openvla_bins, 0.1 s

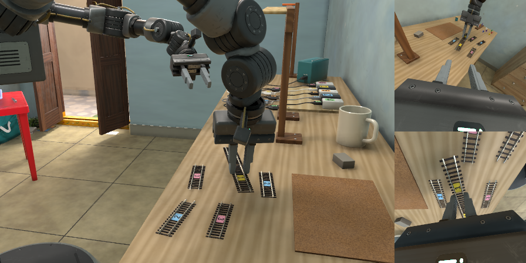R 85 70 762, -2 83 56, -100 2 -6, 18. L 6 -134 1047, 28 65 -70, -95 10 -28, 41. Camera 376, 0 -94 -33

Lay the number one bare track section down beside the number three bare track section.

129 135 124 127 131 129 0 128 128 128 128 128 128 96
